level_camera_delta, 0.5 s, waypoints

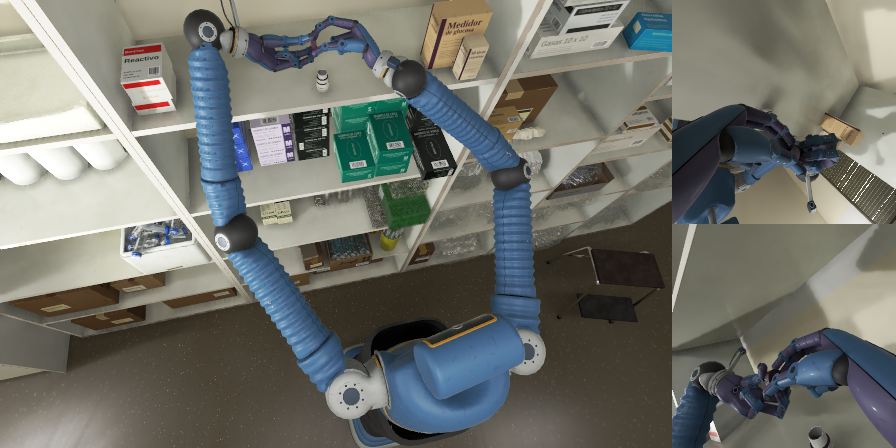R -34 570 771, -99 4 -11, -12 -46 88, 25, tips 15 23 145, 23 63 142, 6 64 142, -9 36 58. L -55 569 772, 99 -14 3, -13 -95 -28, 33, tips 15 -19 145, 24 -67 143, 7 -66 143, -9 -35 58. Camera 2400, 1 89 45, 100 -2 0

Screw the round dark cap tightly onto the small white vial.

R501500500500500500485t501518499i498491497m500490496r500500500 L488502499500500500514t500508500i500495500m500493500r500504511
